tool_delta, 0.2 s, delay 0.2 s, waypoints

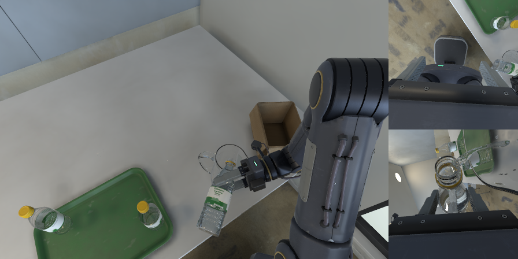R 61 600 209, -93 24 -27, 26 96 -5, 58. L -139 375 -115, 0 100 0, 22 0 98, 110. Camera 838, -2 83 56, 100 3 0

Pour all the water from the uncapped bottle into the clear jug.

R500495498505498507492 L500499500500500500500
